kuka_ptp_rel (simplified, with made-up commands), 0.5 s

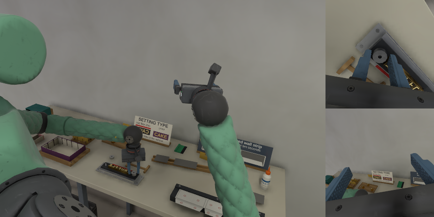R joints 45 25 -15 141 -127 72 22, 618 -67 592, 64 77 -7, 76 -64 -5, 110. L joints 41 53 -60 122 -119 94 116, 604 243 53, 1 -1 -100, -83 56 -1, 32. Torso joints 766. Camera 24 -533 859, 63 65 -43, 73 -68 4

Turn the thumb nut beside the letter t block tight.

L: PTP_REL {A1 -5.02, A2 -2.04, A3 6.28, A4 0.05, A5 -2.17, A6 3.36, A7 45.27}
